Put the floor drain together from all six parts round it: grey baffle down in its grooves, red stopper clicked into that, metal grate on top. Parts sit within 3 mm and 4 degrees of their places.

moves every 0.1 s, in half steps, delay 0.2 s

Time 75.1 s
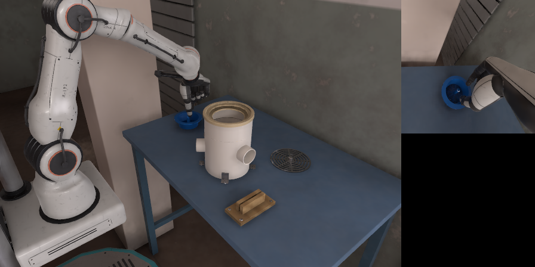C532 R484647538500600503513497599020t521537677i522595678m509562605r486557594l470556585e421534438

hold
R490510502t500506500i500497500
R481522505
R481532505i500497500
R488534501502500500500t500503500i500496500
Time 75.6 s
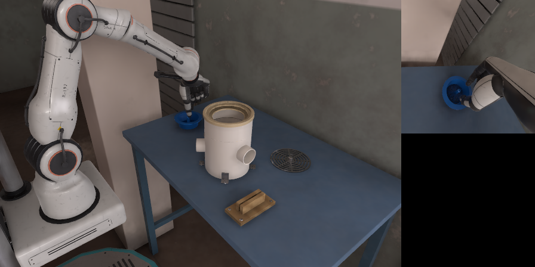C532 R482649539500600503513497599015t521541677i522593678m509562605r486557594l470556585e421534439

R494532500t500500499i499500500
R498524499t500507498i500494498m500500499r500500498l500500499
R500514498t499500500i500499500m500500501r500501500l501500500
Rt500504499i500495499m500500499r500500499l500500499
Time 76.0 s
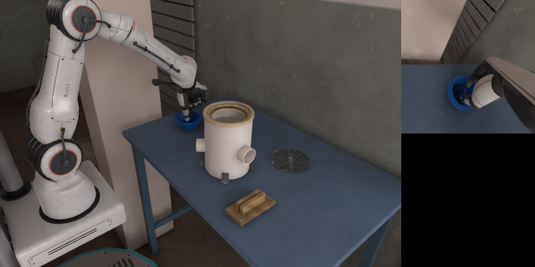C532 R481656540500600504513496599010t522545676i522590677m509562605r486557594l470556585e423535441

Rt501511497i502489497m500500496r500501496l501501497
Rt502521493i503479493r500500496
Rt502517495i503484495m500500495r500500496l501501496
Rt501509497i501491497m500500495r500500496l501501496
